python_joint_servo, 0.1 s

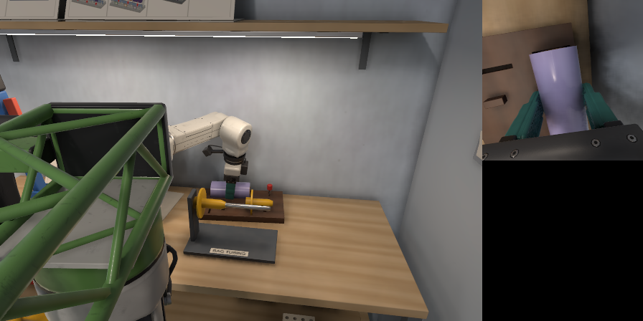R joints -18 96 97 55 -88 -83 56, 988 -111 41, 20 10 -98, 98 -6 19, 57. Torso joints 300. Base. Camera 37 -165 589, 91 2 -42, 2 -100 0
arm.servo_j([-0.317, 1.681, 1.689, 0.951, -1.527, -1.440, 0.978])
arm.gripper.move(0.057)
torso.move(0.300)
base.move(0.000, 0.000, 0.000)

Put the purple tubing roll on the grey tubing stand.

arm.servo_j([-0.320, 1.705, 1.669, 0.956, -1.536, -1.469, 0.979])
arm.gripper.move(0.048)
